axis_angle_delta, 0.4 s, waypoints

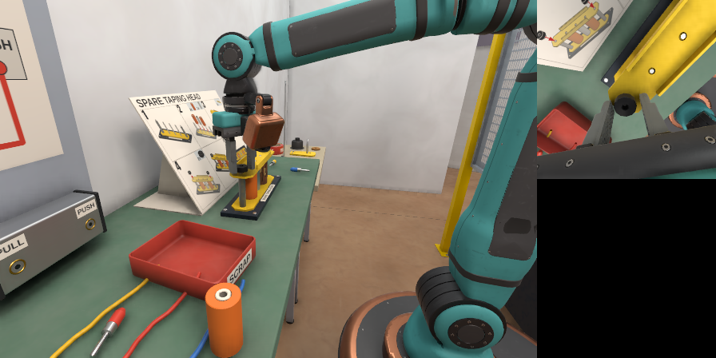R 558 -10 118, 0 0 -100, -64 -77 0, 38. Camera 377 552 303, 19 -92 -35, -98 -21 0

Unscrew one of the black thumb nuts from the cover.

position: 0.1 0.0 0.0; rotation: 0.00 0.00 -1.00 55.0
